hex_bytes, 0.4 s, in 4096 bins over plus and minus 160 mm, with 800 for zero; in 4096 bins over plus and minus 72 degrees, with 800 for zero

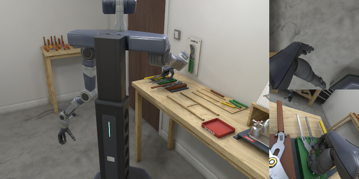R 267 717 1807, -4 100 1, -98 -4 18, 3, tips 18 34 106, 18 59 107, 7 44 66, -10 40 59, -21 40 53. L -504 1116 1507, 42 88 -22, 79 -48 -39, 96, tips 15 12 123, 21 -106 124, 4 -106 125, -13 -107 122, -28 -104 102. Base. Camera 1612, 0 41 91, 100 0 0

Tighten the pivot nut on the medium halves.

8007FC80B80D7F28DFFFF80080080080080080080080D7E27F480F7EF7FD80B7F3800800800800800800000800800800800800800800800800800800800800800800800800800
